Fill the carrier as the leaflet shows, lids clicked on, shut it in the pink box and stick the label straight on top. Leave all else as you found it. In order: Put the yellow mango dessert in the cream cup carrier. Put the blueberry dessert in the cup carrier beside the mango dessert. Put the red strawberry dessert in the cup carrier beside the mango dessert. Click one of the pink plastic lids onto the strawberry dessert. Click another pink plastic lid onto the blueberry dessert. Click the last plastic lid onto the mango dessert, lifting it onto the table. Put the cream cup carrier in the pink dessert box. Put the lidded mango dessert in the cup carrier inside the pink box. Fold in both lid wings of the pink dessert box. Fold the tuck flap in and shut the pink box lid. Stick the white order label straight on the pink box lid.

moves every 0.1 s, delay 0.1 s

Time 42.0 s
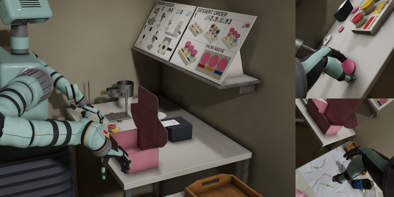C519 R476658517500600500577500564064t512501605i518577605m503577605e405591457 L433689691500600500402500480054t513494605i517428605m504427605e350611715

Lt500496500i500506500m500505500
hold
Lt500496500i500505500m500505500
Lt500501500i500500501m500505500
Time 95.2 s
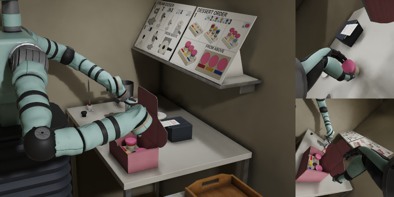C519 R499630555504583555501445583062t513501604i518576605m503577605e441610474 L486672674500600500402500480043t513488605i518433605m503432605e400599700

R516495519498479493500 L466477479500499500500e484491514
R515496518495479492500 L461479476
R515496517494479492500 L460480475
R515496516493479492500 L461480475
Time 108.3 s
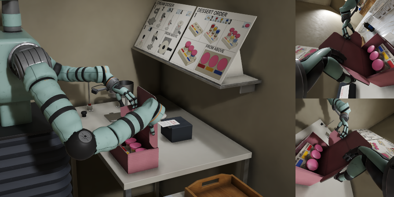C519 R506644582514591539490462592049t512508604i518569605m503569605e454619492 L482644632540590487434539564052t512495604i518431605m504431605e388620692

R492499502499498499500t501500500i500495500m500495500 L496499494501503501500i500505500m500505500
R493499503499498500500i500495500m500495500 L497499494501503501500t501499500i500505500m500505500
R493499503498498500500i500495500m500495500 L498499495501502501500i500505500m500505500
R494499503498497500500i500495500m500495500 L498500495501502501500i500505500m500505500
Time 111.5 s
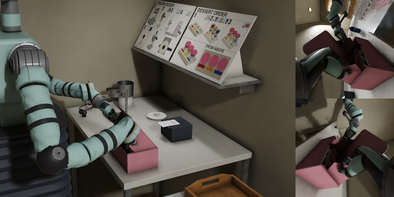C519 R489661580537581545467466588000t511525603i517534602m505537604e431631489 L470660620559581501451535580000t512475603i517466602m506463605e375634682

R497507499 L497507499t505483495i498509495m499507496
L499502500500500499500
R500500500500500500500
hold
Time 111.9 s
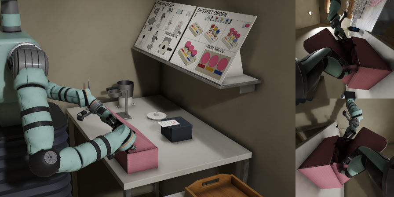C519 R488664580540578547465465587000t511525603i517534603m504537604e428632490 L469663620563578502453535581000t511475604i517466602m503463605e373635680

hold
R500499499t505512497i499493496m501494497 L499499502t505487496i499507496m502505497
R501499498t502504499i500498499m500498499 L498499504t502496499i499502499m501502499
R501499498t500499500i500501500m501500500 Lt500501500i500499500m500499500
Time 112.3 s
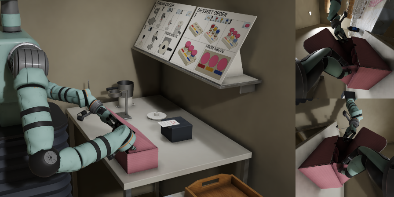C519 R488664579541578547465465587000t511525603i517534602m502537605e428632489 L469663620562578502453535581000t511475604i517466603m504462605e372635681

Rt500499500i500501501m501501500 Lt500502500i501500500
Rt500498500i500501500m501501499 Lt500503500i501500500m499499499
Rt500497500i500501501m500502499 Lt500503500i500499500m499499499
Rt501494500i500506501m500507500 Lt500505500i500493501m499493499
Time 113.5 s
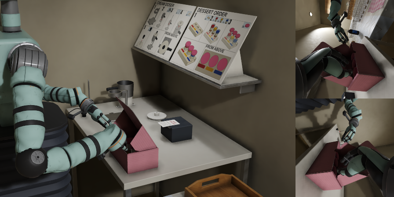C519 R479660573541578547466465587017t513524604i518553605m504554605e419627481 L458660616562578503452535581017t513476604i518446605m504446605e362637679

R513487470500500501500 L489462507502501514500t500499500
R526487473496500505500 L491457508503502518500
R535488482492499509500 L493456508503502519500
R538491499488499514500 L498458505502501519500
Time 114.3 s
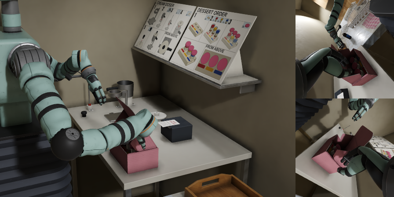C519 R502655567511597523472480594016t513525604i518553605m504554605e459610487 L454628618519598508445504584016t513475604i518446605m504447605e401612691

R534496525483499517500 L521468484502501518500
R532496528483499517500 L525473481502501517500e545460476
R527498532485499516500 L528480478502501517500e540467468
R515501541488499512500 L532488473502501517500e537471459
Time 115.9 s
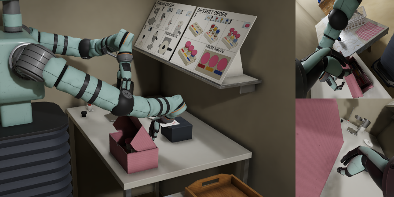C519 R508670613472595487473505596016t513525604i518553605m504554605e478608549 L475615601473595513454475585016t513475604i518446605m504447605e431586669

hold
R496500500 L501504501
R494501498 L503510502
L503511502
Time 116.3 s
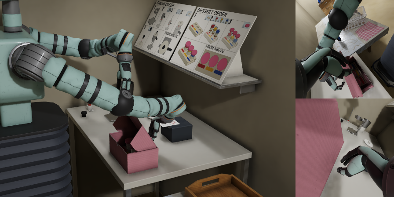C519 R507670613472595486473506596016t513525604i518553605m504554605e478609548 L476616602473595513454475585016t513475604i518446605m504447605e431588669

R497499499 L501511501
R496500500 L489514496501500498500
R494501499 L477517491502500496500
R494500498 L474519489503500494500
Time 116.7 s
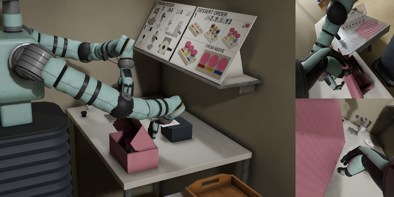C519 R506671612472595487473506596016t513525604i518553605m504554605e478610546 L473623601474596514453475585016t513475604i518446605m504447605e429593669

R495499498 L475520490503500492500
L481518493505500489500e492518501
L487516495507500486500m499499500
L489515495507500484500
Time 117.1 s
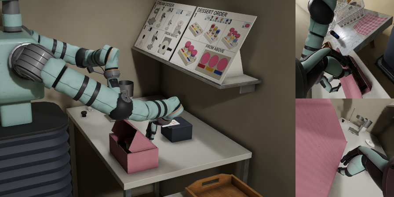C519 R505672612472595487473506596016t513525604i518553605m504554605e478610545 L465632597489597521449476583016t513475604i518446605m504447605e426600670

L490515496507500485500
L493510498504500491500m500499501
hold
hold
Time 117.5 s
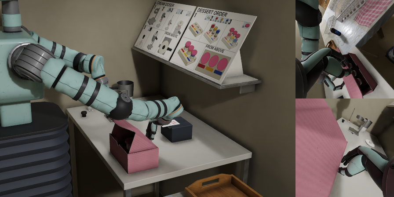C519 R505671612472595487473505596016t512525604i517553605m504554605e478610545 L462637595506596529445479581015t513475604i518448605m503447605e424603670

Ri500501500 Li499498501
L500501501501500499500i499497501m500498501
L498507501504500493500
R499499501i501501500 L497514500507499486500m501498501
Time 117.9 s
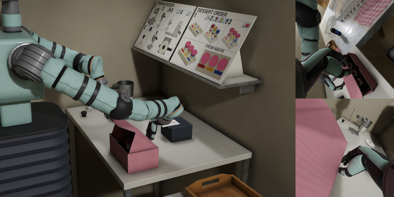C519 R505671612472595487473506596016t512525604i517554605m504554605e478610545 L462638595511594531445480581015t513475604i518448605m503447605e424604670

R499499501 L497517500509499482500i499496501
Rt502500501 L498517501510500479500
L500517501510500478500
L501517502509500480500m500498501
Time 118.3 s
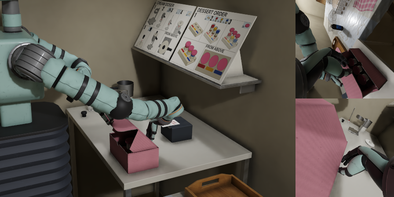C519 R505672612472595487473506596016t512525605i518554605m504554605e478610546 L462646595538581544439486578016t513475604i517446606m504447605e421610667

Ri500500501 L502516502508500483500
L504515502506500487500i500498500
L506514504503500493500i500499500
Rt502500499 L508512505
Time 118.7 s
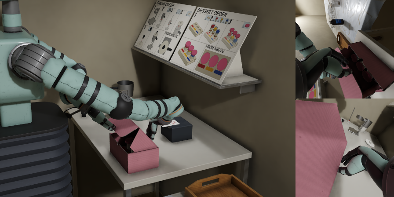C519 R505671612472595487473506596016t513525605i518553606m504554605e478610546 L465653596552568551437491577017t513475604i517445606m504446605e419614665

L509509505500500501500
L509507505499500503500i501501500
L509507505498500504500
R498497500t501500500 L509506505497500504500i500502499
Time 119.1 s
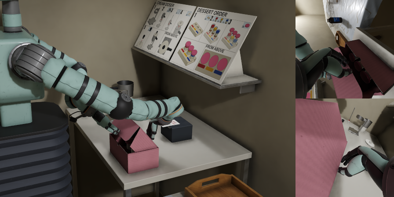C519 R505672612472595487473506596016t513525604i518553606m504554605e478610546 L469657599550571550437490577017t513475604i518445606m504446605e420612666

R498490500i500501499 L509505505498500504500
R497482499 L509504505498500504500i500501500
R489475495500500501500 L505502503498500503500
R480470491499500502500 L499499501499500502500e503494502
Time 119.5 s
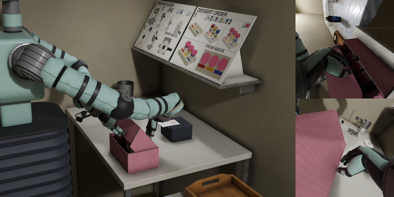C519 R503665611472595486473506596016t513525604i518554605m504554605e479609540 L473660600545575548437489577016t513475604i518446605m504446605e421610668

R475467489t499500500i500499500 Le502495501
R473465488 L498499500
R473466488 L498500500m499499500
R474470489500500500500 L499501500
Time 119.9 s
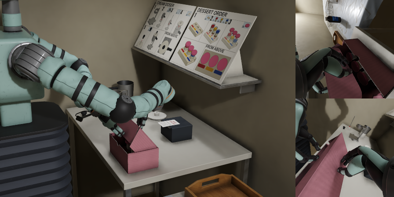C519 R492650606472595486473506596016t512525604i518553605m504554605e481605526 L472660600545576548437488577016t513475604i518446606m504446606e421609668

R479484492501500499500 L499503501
R485498495501500499500i500500501 L499506501
R488505496501500499500 L498507500m500499500
R489508496501499498500i500501501 L497506500
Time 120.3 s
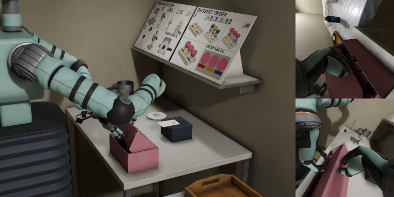C519 R486648603474596487473505596016t512525604i518553606m504554605e480605519 L472663600545576548437488577016t513475604i518446606m503446605e421610667

R490508496502499497500i500501500 L496503500
R491508496501500497500 L496500499
R494504498
R497501500
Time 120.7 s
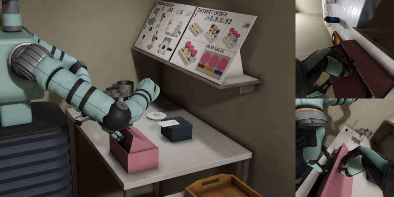C519 R483651601478597489473505596016t512525604i517554605m504554605e477607516 L471664599545576548438488577017t513475604i518446606m503446605e420611667

hold
hold
R495503499501500499500 L494497498m501500500
R492508497502500497500 L487495495
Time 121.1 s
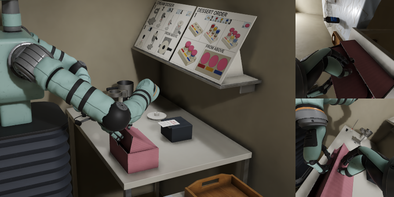C519 R482652601478597490473504596016t512525604i518553605m504554605e477608515 L470664599545576548438488577017t513475604i518446606m503446605e420612667

R490512496502500496500 L482491492499500502500
R490514496502500496500 L479485491498500504500
R491516497502500496500 L479478491498500505500m499500500e501499499
R492517498502500495500 L482475493498500505500e504497499
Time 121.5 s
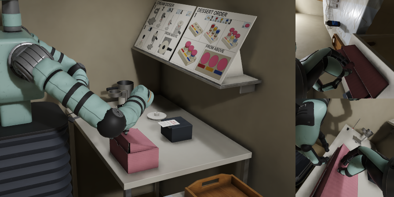C519 R479659599484598493473503596016t512525604i518554605m504554605e473612512 L462657595541579546438487578016t513475604i518446606m504446605e419613666

R494516498501500495500 L489483496e502498499
R495514499501499496500 L496494499499500501500
R497510500
R498508500501500498500
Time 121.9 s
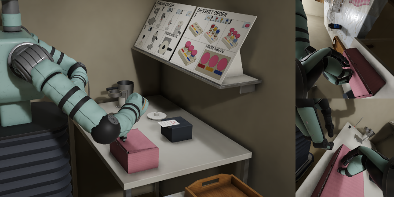C519 R477666599489599495473502596016t512525604i518554605m504553605e469616511 L460654594539581544439487578016t513475604i518446606m503446605e420613666

R498504500
hold
R499497500
R499493500
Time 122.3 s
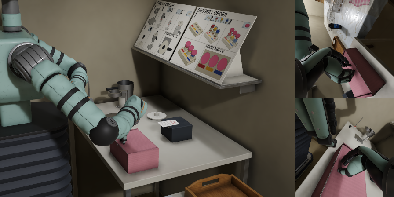C519 R477667599491599496473502596016t512525604i518554605m503553605e469617510 L460654594539581544439487578016t513475604i518446606m503446605e419613666

R499486500
R499482501
R498487501
hold
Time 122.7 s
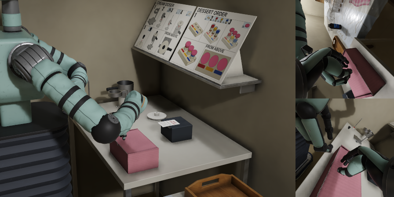C519 R477661599491599496473502596016t512525604i518554605m503554605e470614509 L460654594539581544439487578016t513475604i518446606m503446605e419613666

R499498500
hold
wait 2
R516493491501499498500 L499497521507510500500t500506500i500494500m500495500
R533487481502497497500 L500496542513520500500t500509500i500491500m500491500
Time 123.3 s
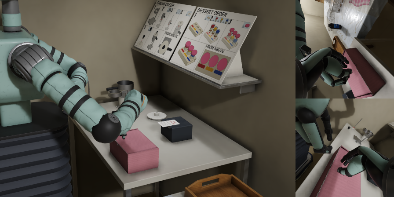C519 R478661598491599496473502596016t512525604i518554605m503554605e471613508 L459654595540580545441485579017t513475604i518446606m503446605e420610670

R539484479502496496500 L503497550516523500500
R539484479501496496500 L506499550518523500500
R538485478501496496500 L511501547520523500500
R535486480502497496500 L516502544522523500500e502458520
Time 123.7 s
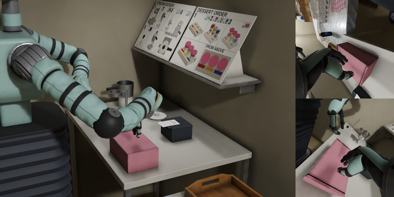C519 R497655589497600498467500595016t512525604i518554605m503554605e474606504 L462653616556568547471463588033t513483604i518438606m503437605e418593687

R521491487501498497500 L521505540523522500500
R506496496 L525507537523521500500
L529508534524519500500
R498498501 L532511531525517500500
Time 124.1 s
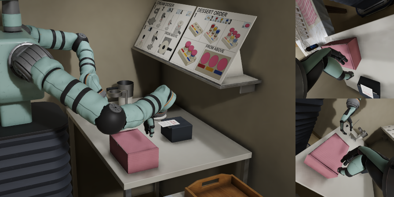C519 R505652584500600500465500594016t512525604i518554605m503554605e475604504 L473656634572551546499434575034t513484604i518438606m503437605e421580689

L535512526526516500500
L537513522526514499500
L539515518525513499500
L541516514524511499500
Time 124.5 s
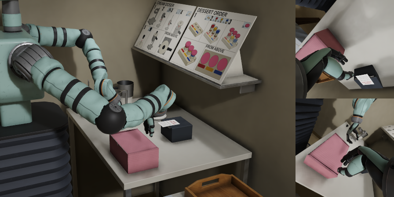C519 R505652584500600500465500594016t512525604i518554605m503554605e475604504 L490662645584533544513410542034t513484604i518438606m503437605e429578677

L541516511523509499500
L538515509521508499500e507529465
L522508505512505499500e501523481
L504502501
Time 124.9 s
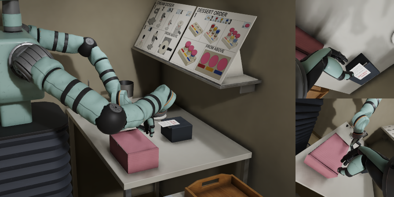C519 R505652584500600500465500594016t512525604i518554605m503554605e475604504 L509668650589518541516402509034t513484604i518438606m503437605e432587664

hold
hold
hold
hold
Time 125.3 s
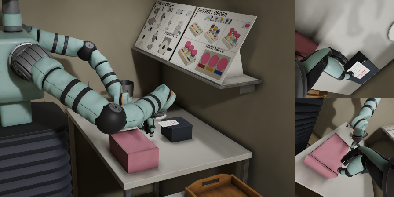C519 R505652584500600500465500594016t512525604i518554605m503554605e474604504 L509668650590517540516402508034t513484604i518438606m503437605e432588664

R499499500 L499499499
R499499500
hold
hold
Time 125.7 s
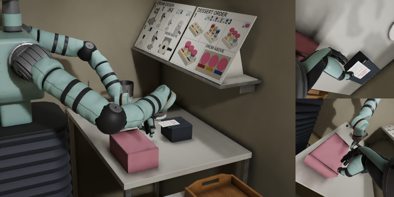C519 R505652584500600500465500594016t512525604i518554605m503554605e474604504 L509669650590518540516402508034t513484604i518438606m503437605e432588664

L506502504t500497500i500504500m500502500
L514506507t500495500i500506500m500505500
L516507508t500495500i500506500
L515505507t500495500i500506500m500505500
